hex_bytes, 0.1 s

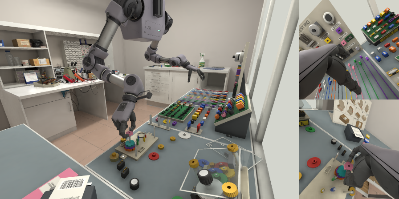R -91 315 485, 9 99 -3, -47 2 -88, 13, tips 15 26 108, 22 64 109, 5 45 63, -12 42 56, -28 40 51. L 381 201 1116, 20 97 -13, -81 24 53, 96, tips 15 12 123, 26 -105 124, 5 -106 125, -16 -106 122, -40 -102 103. Base. Camera 391, 0 31 95, 100 1 0

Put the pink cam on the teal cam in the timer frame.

7FF80180C800800800FFF800800800800800800800800800800800800800800800800800800800800800000800800800800800800800800800800800800800800800800800800
